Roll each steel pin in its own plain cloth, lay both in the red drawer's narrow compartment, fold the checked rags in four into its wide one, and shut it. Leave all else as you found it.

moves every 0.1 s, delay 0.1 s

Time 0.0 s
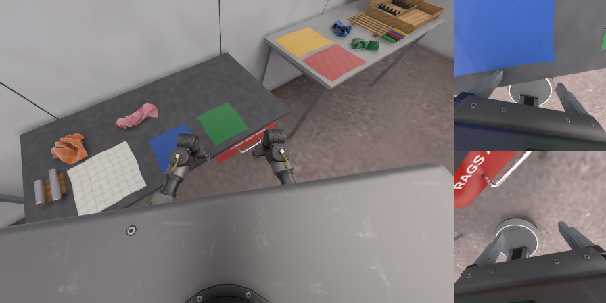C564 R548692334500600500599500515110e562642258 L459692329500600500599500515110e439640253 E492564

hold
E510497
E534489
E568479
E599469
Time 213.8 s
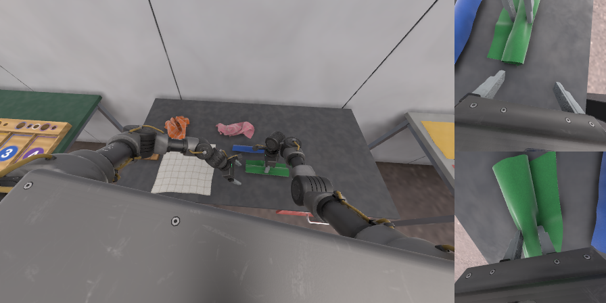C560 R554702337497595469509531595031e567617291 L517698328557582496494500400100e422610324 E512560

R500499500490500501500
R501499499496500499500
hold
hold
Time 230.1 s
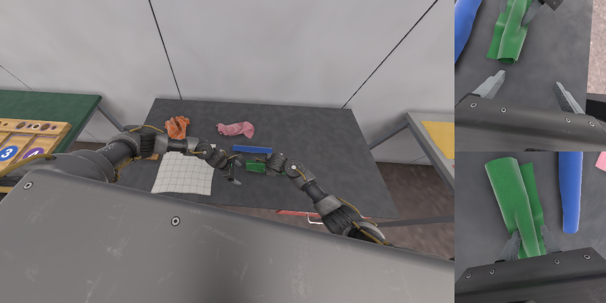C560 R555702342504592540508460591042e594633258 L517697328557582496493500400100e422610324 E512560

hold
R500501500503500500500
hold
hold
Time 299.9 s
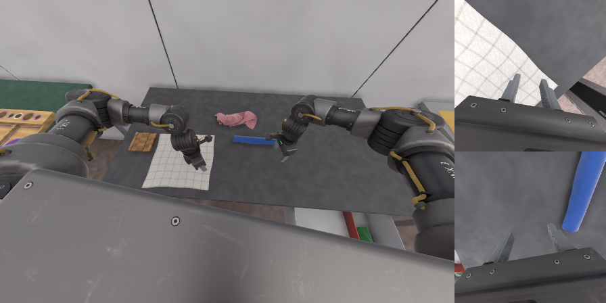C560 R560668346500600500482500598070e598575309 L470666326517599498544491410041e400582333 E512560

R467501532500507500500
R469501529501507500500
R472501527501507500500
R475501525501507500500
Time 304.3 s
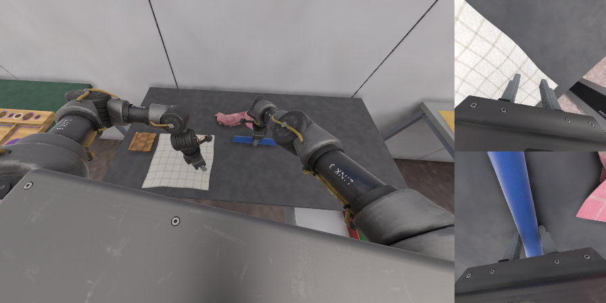C560 R538681370500600500510500599033e546584312 L470666326517598498544491410041e400582334 E512560

hold
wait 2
R500500500500500500515
hold
R500500500500500500490
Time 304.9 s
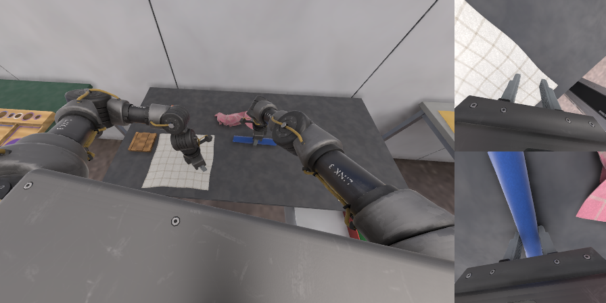C560 R538681371500600500510500599032e546584312 L470666326517598498544491410041e400582334 E512560

R500500500500500500490
R500500499500500500460
R500500499500500500460
R500499500500500500490
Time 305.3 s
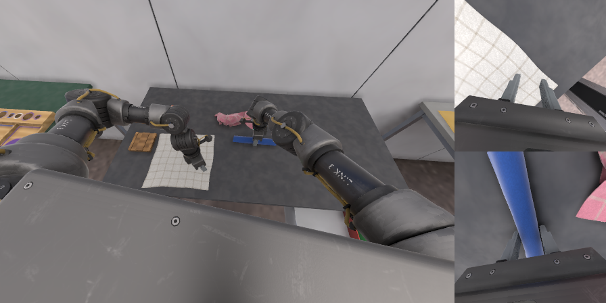C560 R538681370500600500510500599032e546584312 L470666326517598498544491410041e400582333 E512560

R500499500500500500490
R500499500500500500490
hold
hold
hold
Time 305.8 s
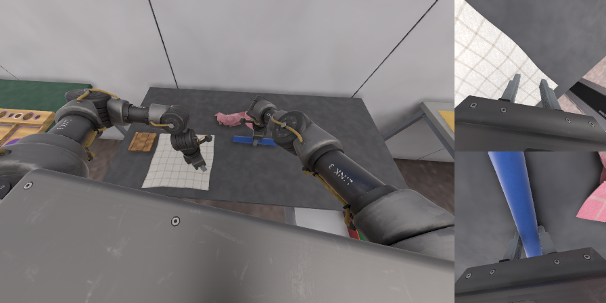C560 R538681370500600500510500599032e546584311 L470666326517598498544491410041e400582333 E512560

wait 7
R501497499
R501495499
R501493499
R500490500
R500489500
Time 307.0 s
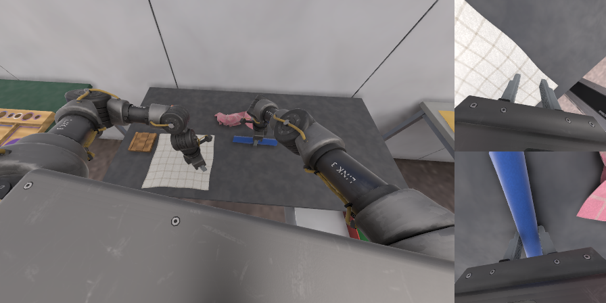C560 R538680370500600500510500599032e547581312 L470666326517598498544491410041e400582333 E512560

R500489499
R500487499
R500487500
R500490500
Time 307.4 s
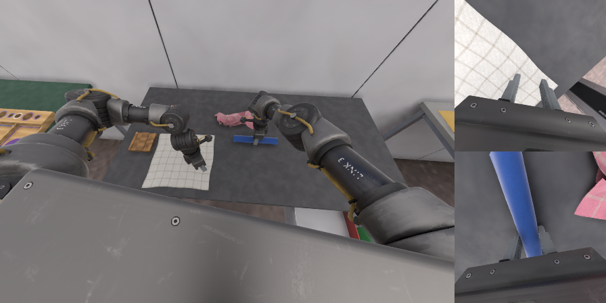C560 R538677370500600500510500599032e551577314 L470666326517598498544491410041e400582333 E512560

hold
hold
hold
hold
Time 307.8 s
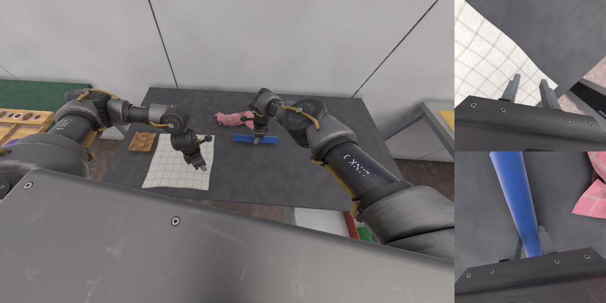C560 R538676370500600500510500599032e551577315 L470666326517598498544491410041e400582333 E512560

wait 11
R502491499
R504486498
R507483497
R508486494
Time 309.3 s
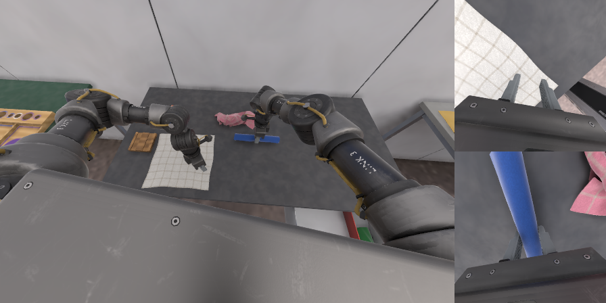C560 R540673369500600500510500599032e556573316 L470666326517598498544491410041e400582333 E512560

R510490493500503500500
R511492491500506500500
R512494489500508500500
R514495486500508501500
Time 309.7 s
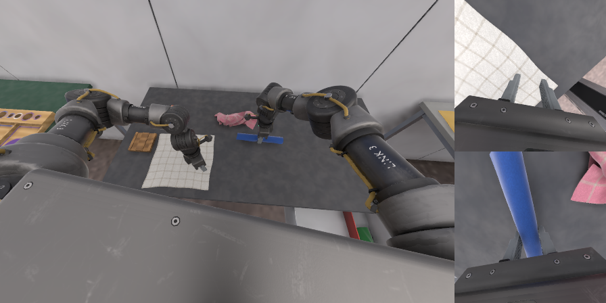C560 R544671366501600500517500599032e566569317 L470666326517598498544491410041e400582333 E512560

R517495483500508501500
R519495481500509501500
R520494479500509500500
R521495477500508500500
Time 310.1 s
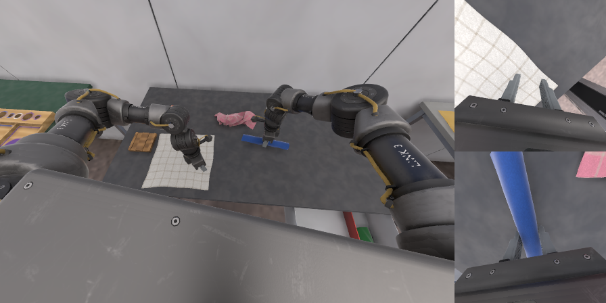C560 R551670359500600500528500596032e580568316 L470666326517598498544491410041e400582333 E512560

R522495474500508500500
R524495472499508500500
R525495471499508500500
R526496470500508500500
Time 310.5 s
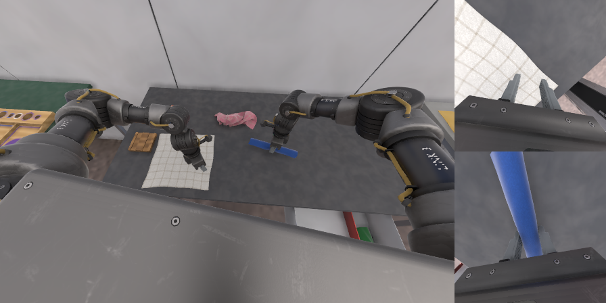C560 R560669349500600500538500592032e596567312 L470666326517598498544491410041e400582333 E512560

R527496468500509501500
R528496466500509501500
R529496466500508500500
R530496465500508500500
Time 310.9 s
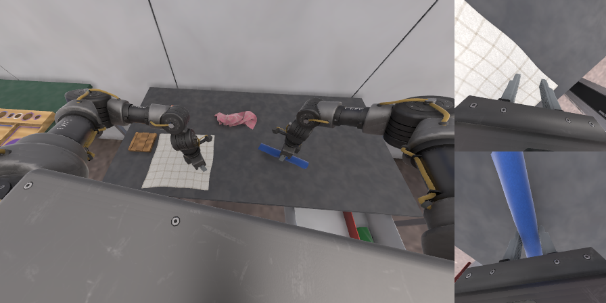C560 R571669337500600500548500587032e611567304 L470666326517598498544491410041e400582333 E512560

R530496464499508500500
R530496464499508500500
R530496463500508500500
R531496463500509500500
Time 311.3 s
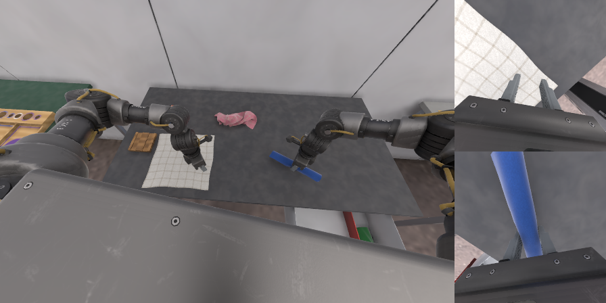C560 R583669323500600500558500582032e625567294 L470666326517598498544491410041e400582333 E512560

R531496463500509500500
R530497464500508500500e529496468
R530497464500508500500e528495466
R530496464500508500500e527495464
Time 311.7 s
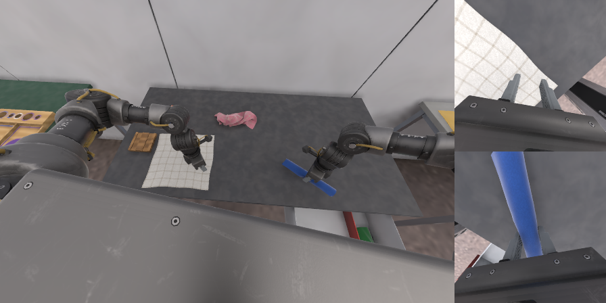C560 R595669309500600500567500575032e638567281 L470666326517599498544491410041e400582333 E512560

R530496465500508500500e526495462
R530496466500508500500e524495461
R530496467500509500500e521494461
R527497469500508500500e519494462
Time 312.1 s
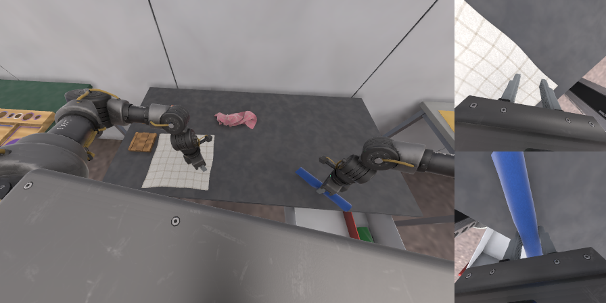C560 R607669296500600500575500567032e647565266 L470666326517599498544491410041e400582333 E512560

R517497479500505501500e511496474
Re505497488
hold
hold
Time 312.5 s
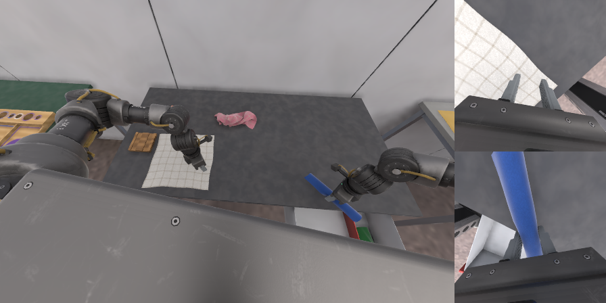C560 R611669291499600500577501563032e650564259 L470666326517599499544491410041e399582334 E512560

hold
hold
hold
hold
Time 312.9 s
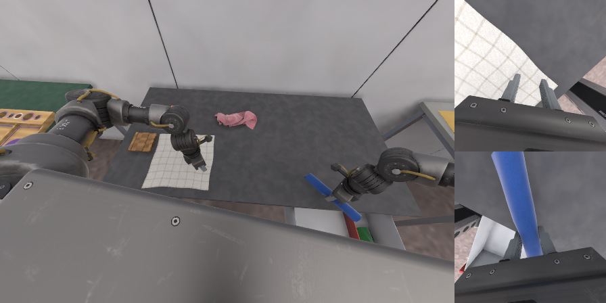C560 R611669291500600500577501563032e650564259 L470666326517599498544491410041e400582333 E512560

R499496499
hold
hold
hold
R510497488500504499500
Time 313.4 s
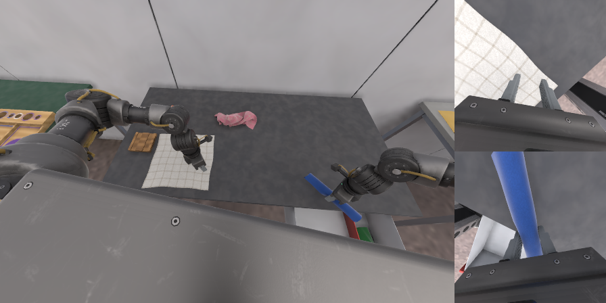C560 R611669291499600500577501563032e650564259 L470666326517599498544491410041e400582333 E512560

R520497478500507499500
R527497470500509500500
R528497469501510500500
R530497468501510500500
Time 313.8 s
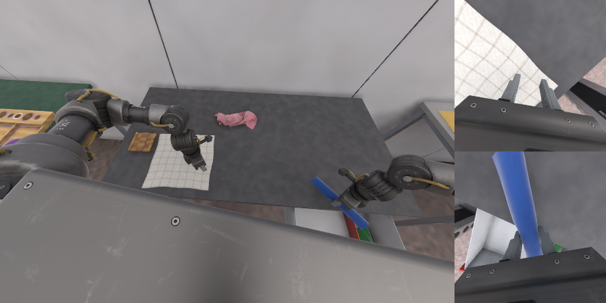C560 R618669283500600500583500556032e655562246 L470666326517599498544491410041e400582333 E512560

R531498468500511500500
R531498468500511500500
R532499467500511500500
R533500465500510500500
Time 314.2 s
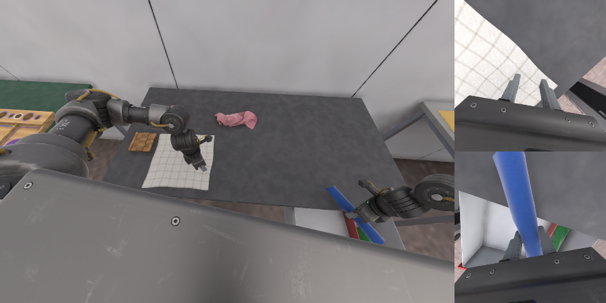C560 R631670270500600500590500544032e657560229 L470666326517599498544491410041e400582333 E512560

R534500465500510500500
R533501466501510499500
R532501467500510499500
R531501468500510500500
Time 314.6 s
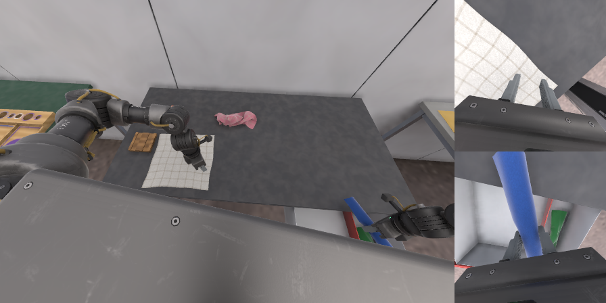C560 R644671257500600500595500531032e657556215 L470666326517599498544491410041e399582334 E512560

R530502469500511500500
R528503471500511500500
R526503472500510499500
R524503476501510499500
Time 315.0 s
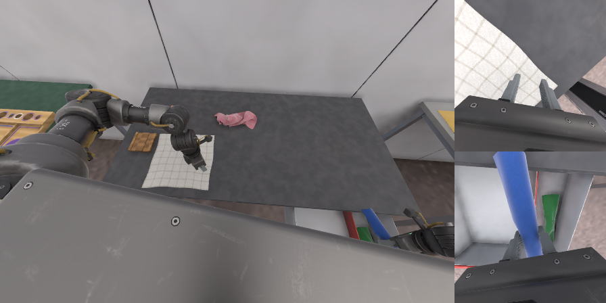C560 R655674246499600500598501517032e656554208 L470666326517599498544491410041e399582333 E512560

R521503478500510499500
R518503483500511500500
R514504485500511500500
R511505489500511500500
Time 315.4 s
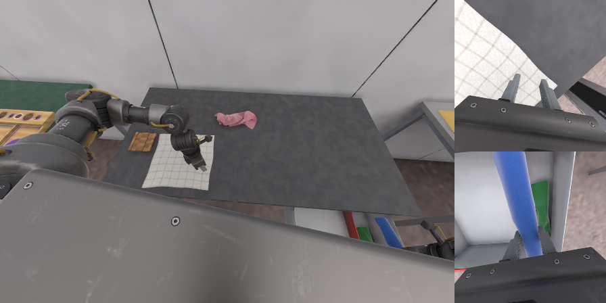C560 R664676238500600500600500504032e656554206 L470666326517599498544491410041e399582334 E512560

R506506493501509500500
R502507497500506501500
R500510499500503501500
R499514501501501502500
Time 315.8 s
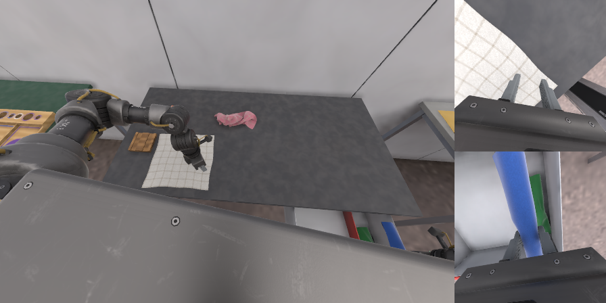C560 R666680235499600500600501493032e656556209 L470666326517599499544491410041e399582334 E512560

R499518499500500503500
R499522500500500503500
R499525500500500503500
R499529500501500503500e498526518
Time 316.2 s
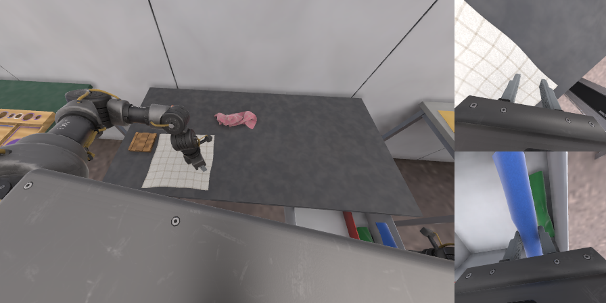C560 R666689235495600500600505492032e657562217 L470666326517599498544491410041e399582334 E512560

R498530500501500503500
R498532500501500502500
R499529500500500502500
R499519499
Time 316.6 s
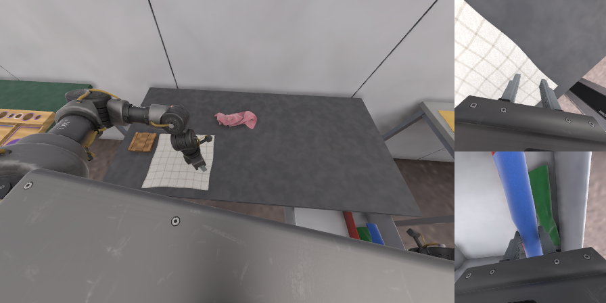C560 R666703235491600501599509493032e654575224 L470666326517599499544491410041e399582333 E512560

hold
hold
R499495500501500500500
hold
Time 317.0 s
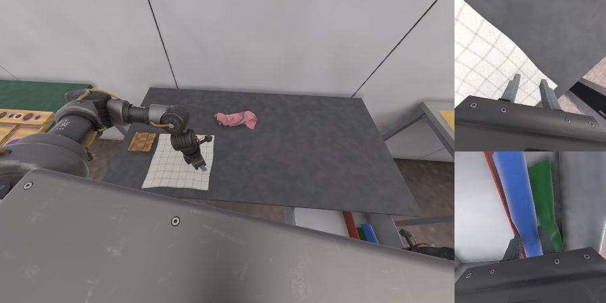C560 R666707235490599500599510493032e654577225 L470666326517599498544491410041e399582333 E512560

hold
hold
hold
hold
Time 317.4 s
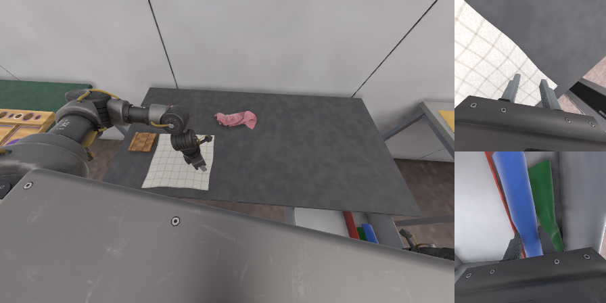C560 R665707235489599501599511493032e654577225 L470666326517599498544491410041e399582333 E512560

hold
R499503501
R498510501
R497515501
R497515500
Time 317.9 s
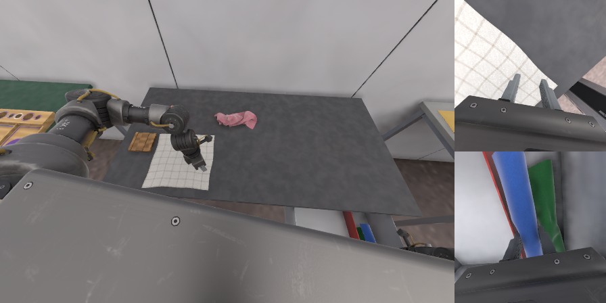C560 R665711235489599501599511493032e652581227 L470666326517599498544491410041e399582333 E512560

R497514501
R497513501
R498508500
hold
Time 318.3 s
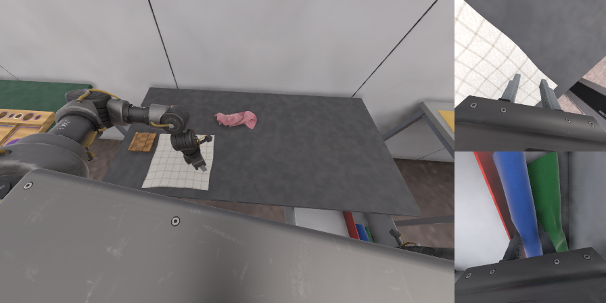C560 R664717236489599501599511493032e649588229 L470666326517599498544491410041e399582333 E512560

hold
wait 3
R500496500
R500495501
hold
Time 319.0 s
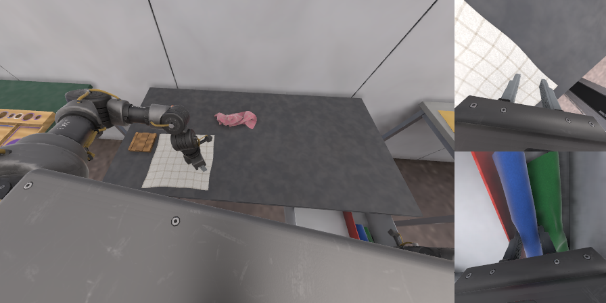C560 R664717236489599501599511493032e649588229 L470666326517599498544491410041e399582333 E512560

hold
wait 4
R500499500
R500501500
R500503500
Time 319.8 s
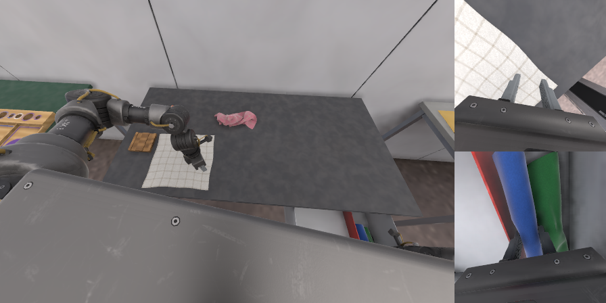C560 R664718236489599501599511493032e649589229 L470666326517599498544491410041e400582333 E512560

R500502500
hold
R499498499
hold
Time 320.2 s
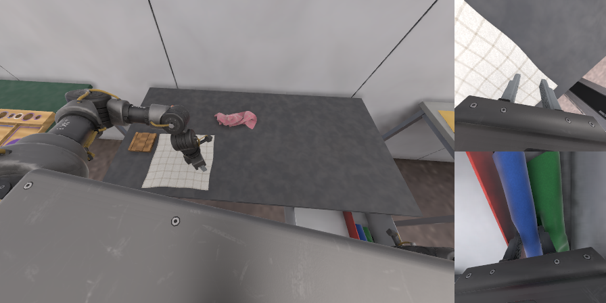C560 R664720236489599501599511493032e648590229 L470666326517599498544491410041e399582333 E512560

hold
hold
R500498501
R500500501
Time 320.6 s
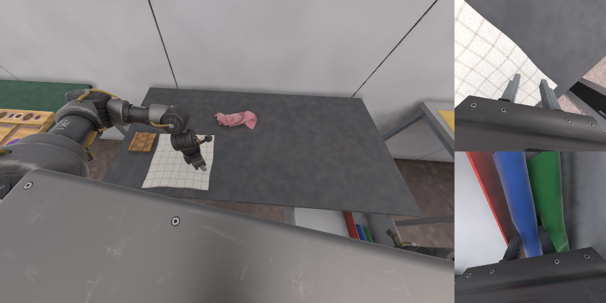C560 R664720236489599501599511493032e648591229 L470666326517599498544491410041e399582333 E512560

R500502500
R500502499
hold
hold
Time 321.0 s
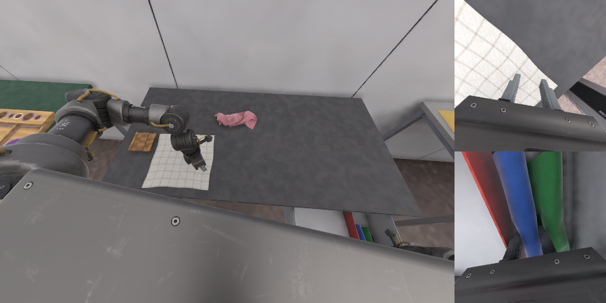C560 R664722236489599501599511493032e647593230 L470666326517599498544491410041e400582333 E512560

hold
hold
R500498500
R500499500
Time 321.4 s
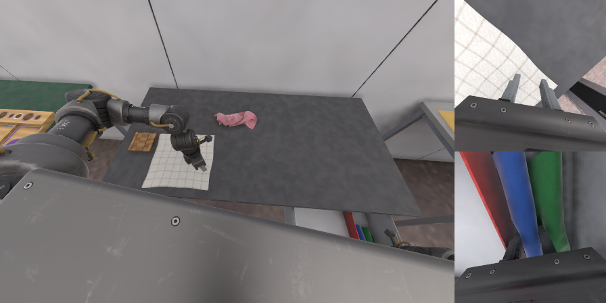C560 R664722236489599501599511493032e647593230 L470666326517599498544491410041e400582333 E512560

R500500500
R500500500
hold
hold
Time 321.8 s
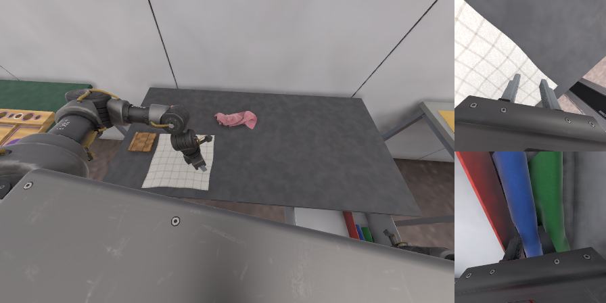C560 R664723236489599501599511493032e646594230 L470666326517599498544491410041e400582333 E512560

hold
hold
R500498500
R500499500
hold
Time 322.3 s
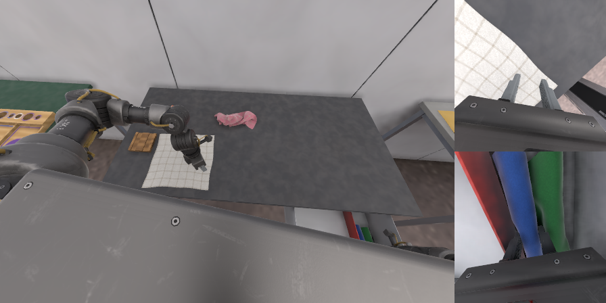C560 R664723236489599501599511493032e646595230 L470666326517599498544491410041e400582333 E512560

R500498500
hold
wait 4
R501497500
R501499500500500500514
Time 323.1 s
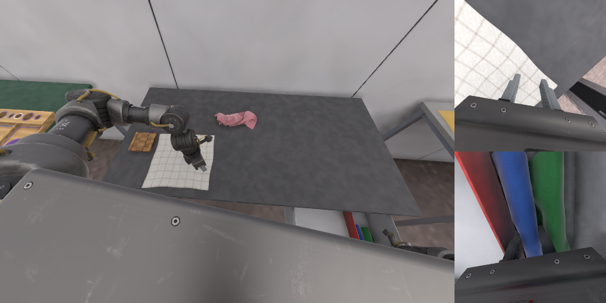C560 R664724236490599501599511493032e646595230 L470666326517599498544491410041e400582333 E512560

R501499500500500500507
hold
hold
hold
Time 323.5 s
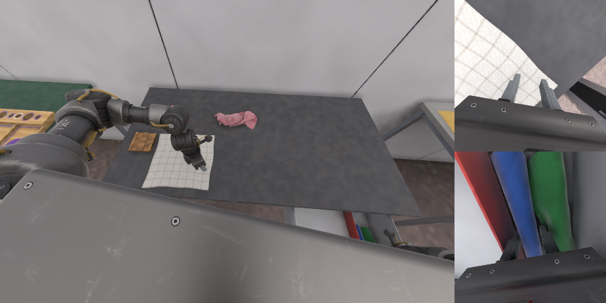C560 R665723236490599501599510493039e646595230 L470666326517598498544491410041e400582334 E512560

hold
hold
hold
hold
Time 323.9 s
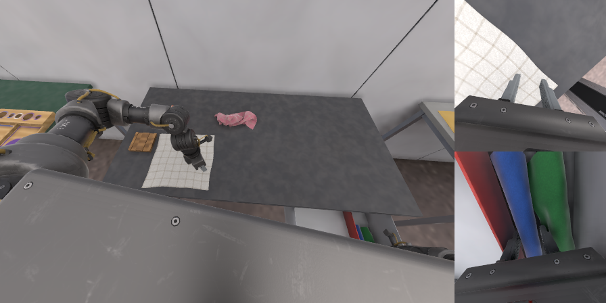C560 R665723236490599501599511493039e646595230 L470666326517598498544491410041e400582333 E512560

hold
R500501500
hold
hold
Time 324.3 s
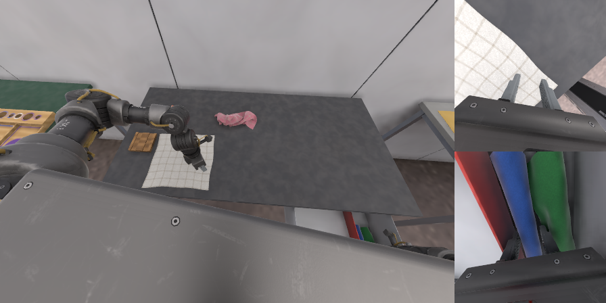C560 R665724236489599501599511493039e646596230 L470666326517598498544491410041e400582333 E512560

hold
R501498499
R502495499
R502491500
R502487500
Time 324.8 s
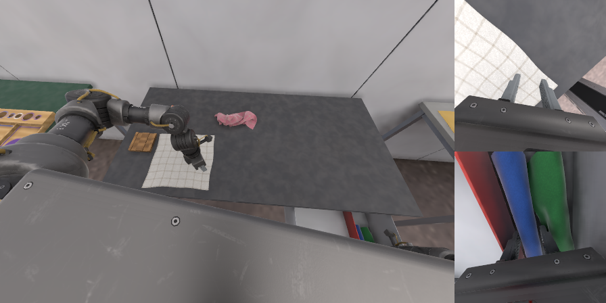C560 R665722236489599501599511493039e647594230 L470666326517598498544491410041e400582333 E512560

R501484500
R501483500e509479500
R500481500e510479499
R500479500500500500510
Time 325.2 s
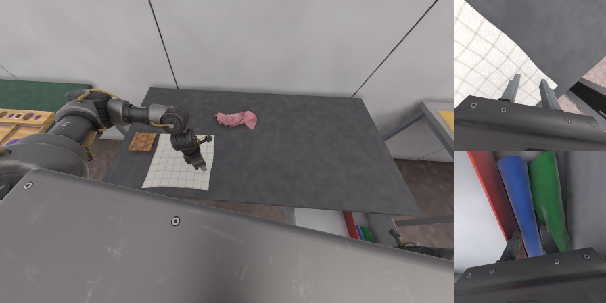C560 R666716236490599501599510493039e651586229 L470666326517598498544491410041e400582334 E512560

R500476499499500499500
R500474499499500497516
R499469497500500496500
R498465496500500496510
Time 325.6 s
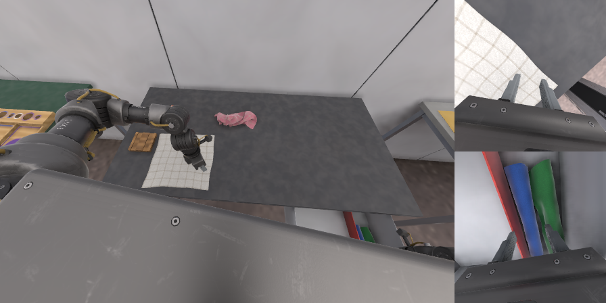C560 R665706235493600501600507493059e654575224 L470666326517599498544491410041e400582334 E512560

R498460495500500497500
R497457495500500497511
R497453493499500497500
R496454494499500497500
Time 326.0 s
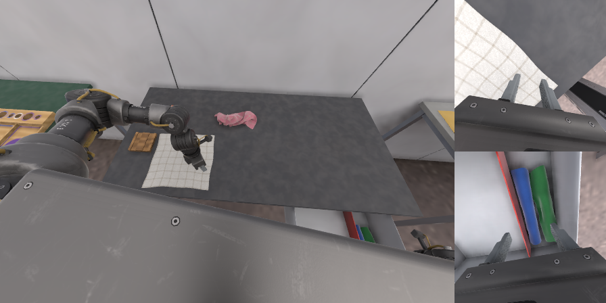C560 R665689233498600500600502493080e657560213 L470666326517599498544491410041e400582334 E512560

R497469495500500498500
R498486498500500499500
hold
hold
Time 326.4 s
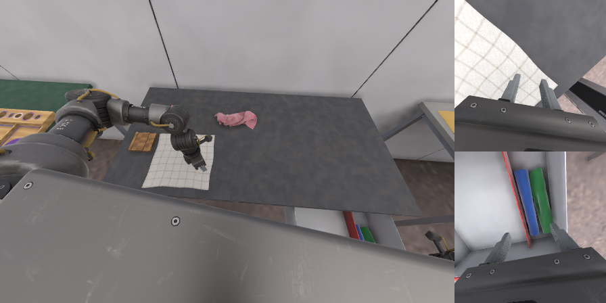C560 R664681232500600500600500493080e657554207 L470666326517598498544491410041e400582334 E512560

R501501500
R500498500 L500502504501503499514
R498493501 L502505512503508497500
R496490503 L503508519503512495528
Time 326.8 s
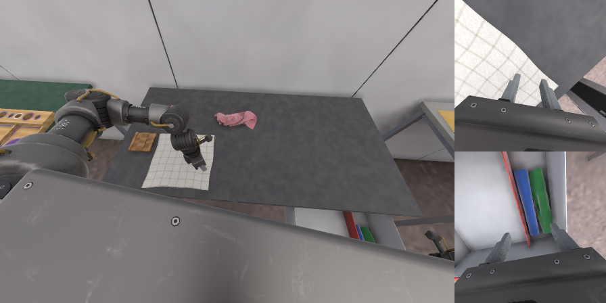C560 R664680232500600500600500493080e656554206 L471667328519598499539492408043e399582333 E512560

R495489506 L503509522504514495500
R494490508 L503509521504515495524
R493491510 L503508519504515495500
R491492512 L503508517504515494515
